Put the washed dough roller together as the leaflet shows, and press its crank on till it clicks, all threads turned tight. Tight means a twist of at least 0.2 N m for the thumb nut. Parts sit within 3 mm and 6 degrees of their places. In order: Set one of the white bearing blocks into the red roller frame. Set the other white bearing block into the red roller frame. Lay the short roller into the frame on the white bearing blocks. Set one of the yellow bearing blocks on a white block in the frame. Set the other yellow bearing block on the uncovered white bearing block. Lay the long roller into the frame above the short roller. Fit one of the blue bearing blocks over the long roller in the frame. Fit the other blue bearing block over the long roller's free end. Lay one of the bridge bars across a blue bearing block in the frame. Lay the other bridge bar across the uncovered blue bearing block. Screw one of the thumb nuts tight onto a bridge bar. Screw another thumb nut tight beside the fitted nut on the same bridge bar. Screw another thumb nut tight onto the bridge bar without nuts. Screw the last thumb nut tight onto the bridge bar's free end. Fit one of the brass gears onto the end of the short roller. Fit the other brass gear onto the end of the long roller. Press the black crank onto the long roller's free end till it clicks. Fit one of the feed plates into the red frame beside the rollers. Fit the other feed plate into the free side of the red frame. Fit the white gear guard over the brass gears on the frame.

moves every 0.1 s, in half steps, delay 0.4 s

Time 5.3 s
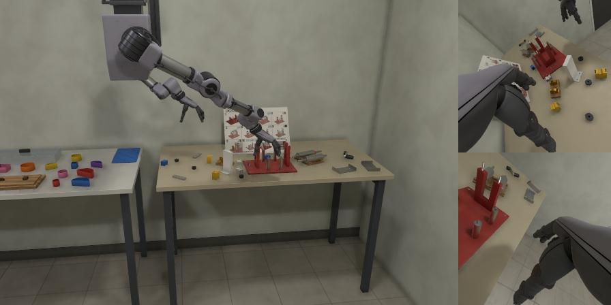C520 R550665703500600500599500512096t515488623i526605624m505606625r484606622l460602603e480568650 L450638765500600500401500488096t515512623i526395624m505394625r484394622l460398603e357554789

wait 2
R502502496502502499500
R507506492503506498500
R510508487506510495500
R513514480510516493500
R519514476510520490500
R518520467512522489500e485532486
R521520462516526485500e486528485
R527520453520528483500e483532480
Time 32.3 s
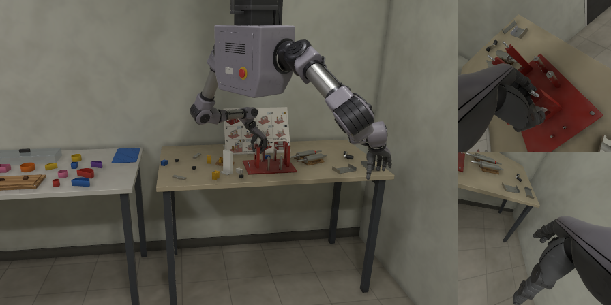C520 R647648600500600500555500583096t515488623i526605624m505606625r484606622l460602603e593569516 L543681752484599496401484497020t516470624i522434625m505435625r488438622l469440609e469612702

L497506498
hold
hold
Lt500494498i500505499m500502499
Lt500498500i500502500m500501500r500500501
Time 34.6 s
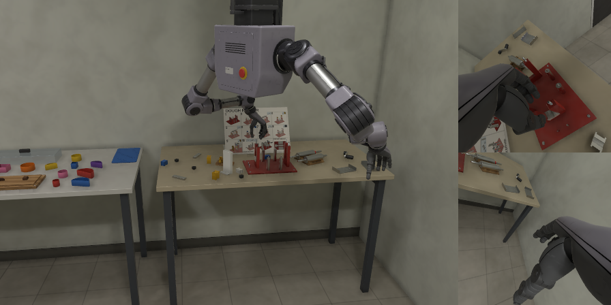C520 R647648601500600500555500583096t515488623i526605624m505606625r484606622l460602603e594569516 L540656751483598494402482489031t515476624i523430625m505430625r487430622l467429609e455602711

L449604465491468506500
L461600471493476502500
L476584482496486502500
L494556495
L502536501
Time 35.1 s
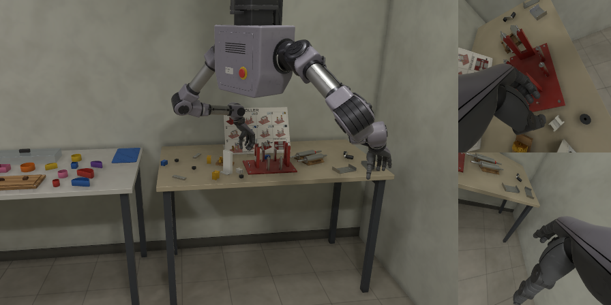C520 R647648600500600500555500583096t515488623i526605624m505606625r484606622l460602603e593569516 L524672738481596478413474459031t515476624i523430625m505430625r487430622l467429609e446600696

L500524500
hold
hold
L502500501
hold
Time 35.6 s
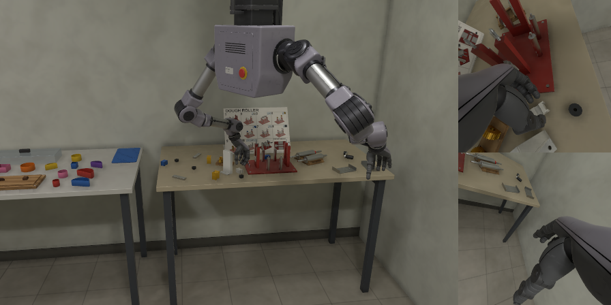C520 R647648601500600500555500583096t515488623i526605624m505606625r484606622l460602603e593569516 L519691734483595472418471450031t515476624i523430625m505430625r487430622l467429609e452606686

L500502500
L500514500
L502528501
L502534501
L502532501
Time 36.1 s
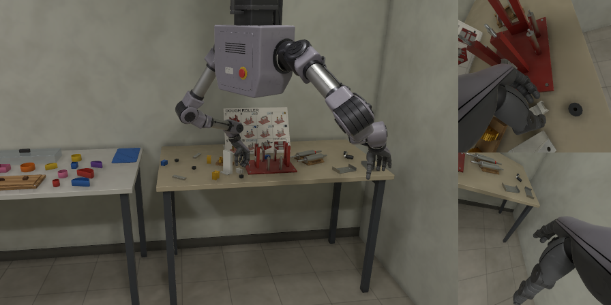C520 R647648600500600500555500583096t515488623i526605624m505606625r484606622l460602603e593569516 L519692734482595473418471450031t515476624i523430625m505430625r487430622l467429609e453607686

L500526500
L500518500
L500510500
hold
hold
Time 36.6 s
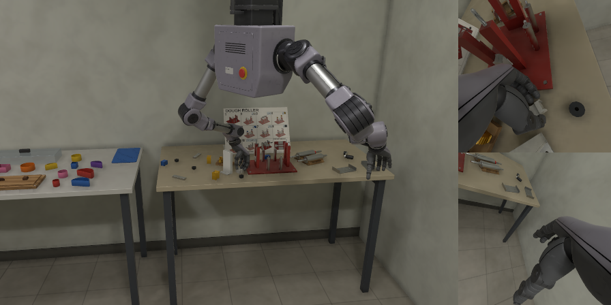C520 R647648600500600500555500583096t515488623i526605624m505606625r484606622l460602603e593569516 L519699734482595473418470450031t515476624i523430625m505430625r487430622l467429609e457609685

Lm500498501
Lt500499500i500501500m500500501r500501500l500502500
Lt500496500i500504500m500503501r500504500l501505500
Li500504500m500503501
L497502498i500505500m500504500r500504500l501505500
Lt500497500i500505500m500503500r500504500
Lt501498500i500501500m500499500r500504500l501504500
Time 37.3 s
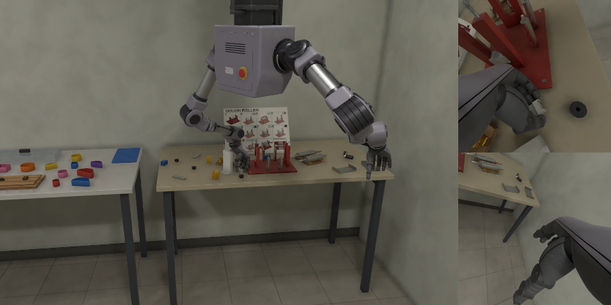C520 R647648600500600500555500583096t515488623i526605624m505606625r484606622l460602603e593569516 L519701735483595473418471450029t515476624i522430625m505432625r487431621l467430609e458610685

Lt501493499i500501499m500499500
Lt501490498i500502499m500500499
Lt501491498i500503499m500501500r500501500
L500496500t500492498i500505499m500503500l500501500
L500492500i500506499
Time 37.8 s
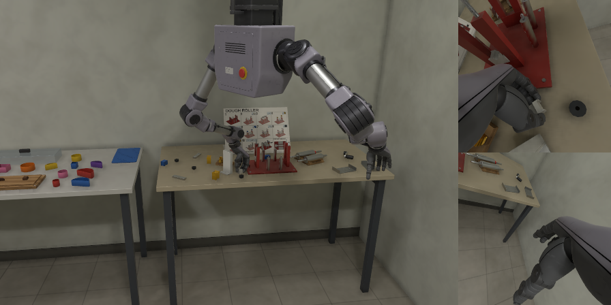C520 R647648600500600500555500583096t515488623i526605624m505606625r484606622l460602603e593569516 L519701734483595473418471450023t515473624i522435625m505436625r488438621l469437609e458610685

L500484500t500492498m500504499r500502499l500501500
L500476500l500501500
L500464500
L500460500
L500472500
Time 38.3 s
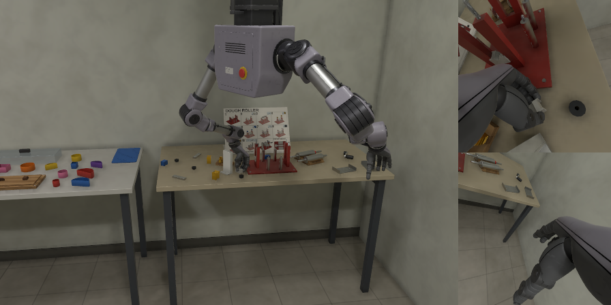C520 R647648600500600500555500583096t515488623i526605624m505606625r484606622l460602603e593569516 L519700734482595473418471450020t515471624i522435625m505436625r488438622l469439609e457609685

hold
hold
hold
L504478505
L508452513
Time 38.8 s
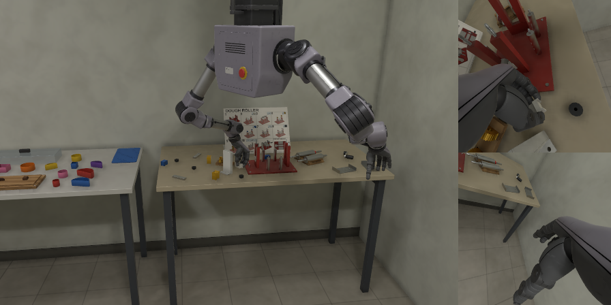C520 R647648600500600500555500583096t515488623i526605624m505606625r484606622l460602603e593569516 L519693734482595473418471450020t515471624i522435625m505436625r488438621l469440609e453607686

L516426525
L527412535
L541406543501506498500
L548410546501512498500
L555414543500518497500
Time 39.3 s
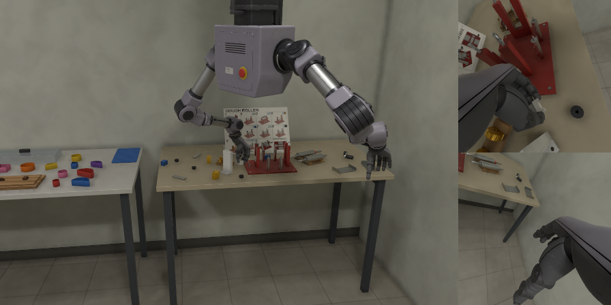C520 R647648600500600500555500583096t515488623i526605624m505606625r484606622l460602603e593569516 L520686736482595473418471450020t515471624i522435625m505436625r488438621l469440609e451605688

L562416544500522497500
L569422541501524496500
L576428539501526496500
L584434535501528496500
L591440532501530496500
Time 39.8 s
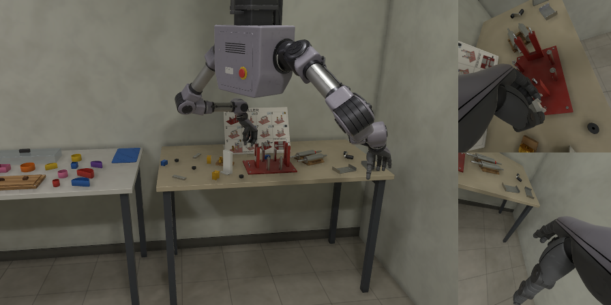C520 R647648600500600500555500583096t515488623i526605624m505606625r484606622l460602603e593569516 L531663746482595475414472458020t515471624i522435625m505436625r488438621l469440609e449600705

L597454527501528496500
L605466523501526496500
L611484515501524496500
L608502508501520496500
L604526500501516498500
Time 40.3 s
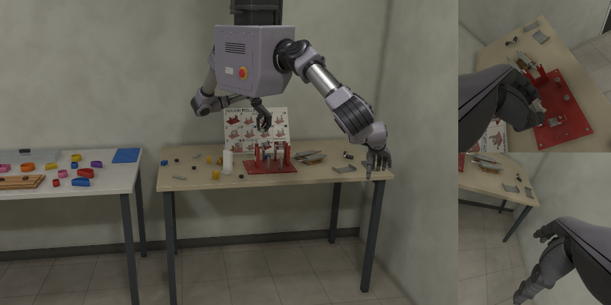C520 R647648600500600500555500583096t515488623i526605624m505606625r484606622l460602603e593569516 L552647756480596481405476480020t515471624i522435625m505436625r488438621l469440609e468606717

L592550496501510498500
L569574494
L544588495
L520580497502500501500
L506556499
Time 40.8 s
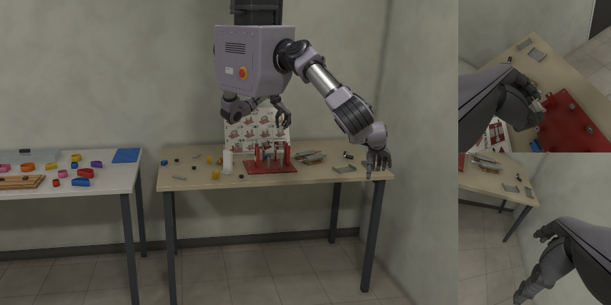C520 R647648600500600500555500583096t515488623i526605624m505606625r484606622l460602603e593569516 L579647759480597485402479497020t515471624i522435625m505436625r488438621l469440609e506614714

L496534502
L497522500
L498512499
L500504500
hold
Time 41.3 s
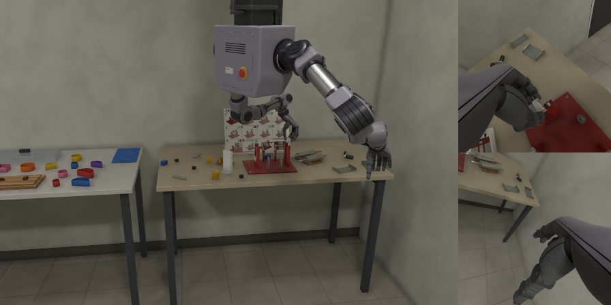C520 R647648600500600500555500583096t515488623i526605624m505606625r484606622l460602603e593569516 L587664758479597485402479499020t515471624i522435625m505436625r488438621l469440609e519614709

hold
L500502500501500498500
L500504500
L500506500
L500508500
L500508500
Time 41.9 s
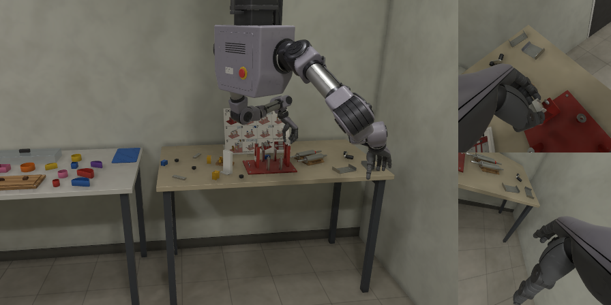C520 R647648600500600500555500583096t515488623i526605624m505606625r484606622l460602603e593569516 L587666758480597485402479498020t515471624i522435625m505436625r488438621l469440609e519614708

L500510500m500504499r500501500
L500510500
L500512500
hold
hold
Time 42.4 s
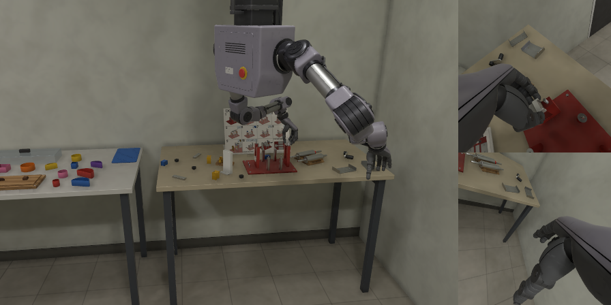C520 R647648600500600500555500583096t515488623i526605624m505606625r484606622l460602603e593569516 L587668758480597486402480498020t515471624i522435625m505436625r488438621l469440609e518615708

hold
L502526501
L503550500
L503564500
L502562501
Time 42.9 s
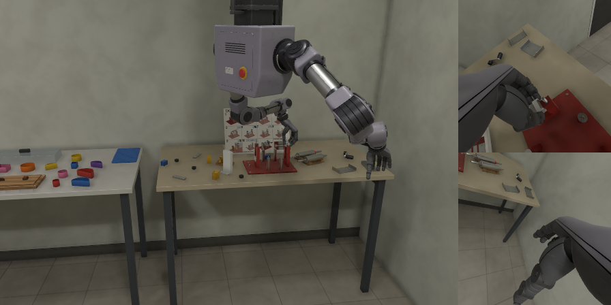C520 R647648600500600500555500583096t515488623i526605624m505606625r484606622l460602603e593569516 L587670758480597486402480498020t515471624i522435625m505436625r488438622l469440609e519615708

L500562500
L500558500
L500542500
L500520500
L500506500
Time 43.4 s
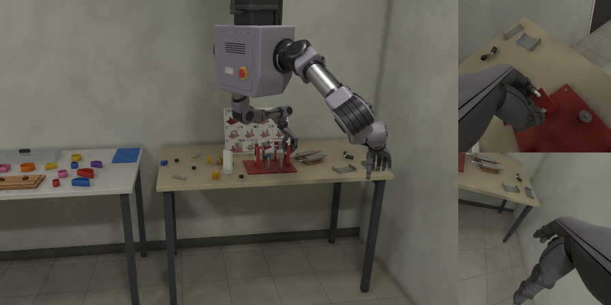C520 R647648600500600500555500583096t515488623i526605624m505606625r484606622l460602603e593569516 L587683758480597485402479498020t515471624i522435625m505437625r488438622l469440609e521614708

hold
L500502500
hold
Lt500493498i500503499m500502499
Lt500498500i500501500m500501500
Lt500501500i500499500m500499500r500499500
Ll500499500
Li500499500m500499500r500498500l500498500
Lt500501500i500498500m500498500r500498500
L500498500t500503500i500497500m500496500r500497500l499497500
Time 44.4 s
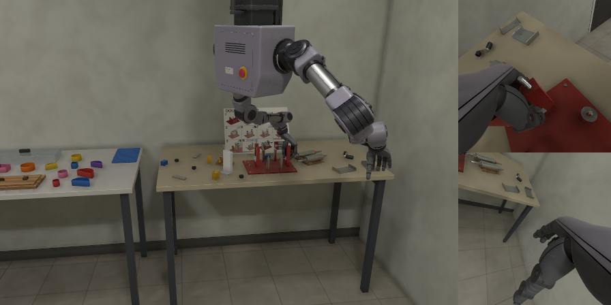C520 R647648600500600500555500583096t515488623i526605624m505606625r484606622l460602603e593569516 L588690758480597486402480498022t515473624i522435625m505436625r488438621l469440609e524613709

L500484500t500504500i500496500r500497500l499496500
L500464500t500503500
L497444500t500501500m500498500r500495500l499496500
L497430500t500499500m500498500l499494500
L500424500
L500422500
L500414500501496498500
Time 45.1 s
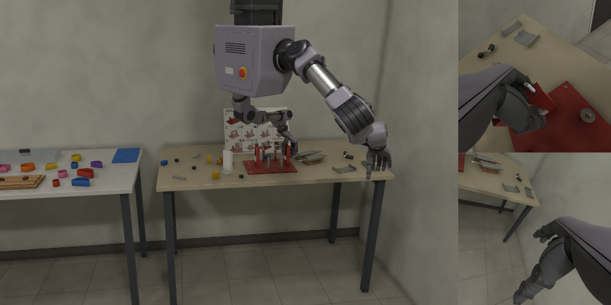C520 R647648600500600500555500583096t515488623i526605624m505606625r484606622l460602603e593569516 L588685758480597486402480498031t515477624i522430625m505432625r488434621l468434609e523613709

L496410502504492495500
L486402509507486490500
L470404517511482486500
L439420522513476482500
L410448518515474484500
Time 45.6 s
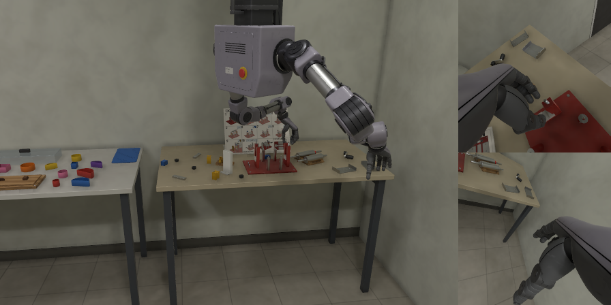C520 R647648600500600500555500583096t515488623i526605624m505606625r484606622l460602603e593569516 L587665758482597487402481496031t515476624i523430625m505430625r487430621l467429609e518615708

L392476507514478485500
L388494496511484488500
L384504488
L388510484502496497500
L393512480
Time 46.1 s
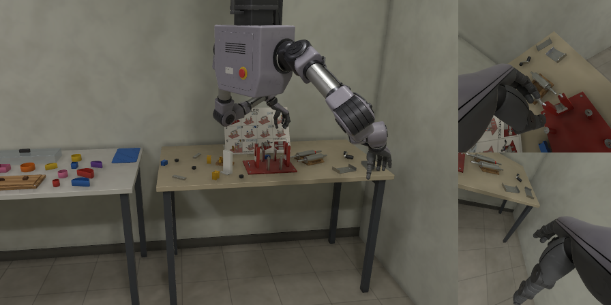C520 R647648600500600500555500583096t515488623i526605624m505606625r484606622l460602603e594569516 L574645762496600496403495477031t515476624i523430625m505430625r487430621l467429609e497616709

L395512474
L415510477
L436508482
L460506487
L473502490
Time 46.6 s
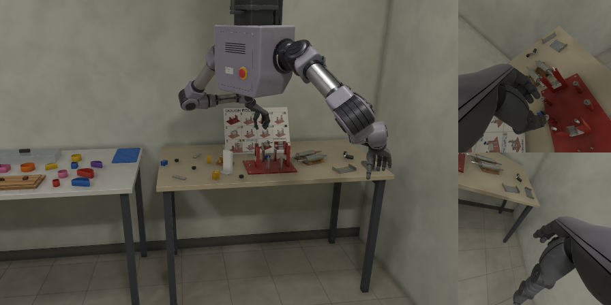C520 R647648600500600500555500583096t515488623i526605624m505606625r484606622l460602603e594568516 L546647759500600501404501471031t515476624i523430625m505430625r487430621l467429609e452598715

L485502494
hold
hold
hold
hold
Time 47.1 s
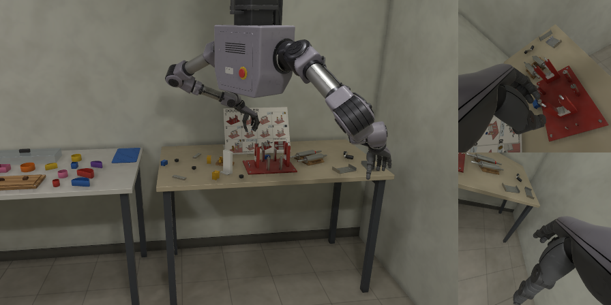C520 R647648600500600500555500583096t515488623i526605624m505606625r484606622l460602603e594569516 L533648755501600501404501471031t515476624i523430625m505430625r487430621l467429609e436570726

hold
B501502502
B503506510
B508512522
B512519534
B516525545
B519531554
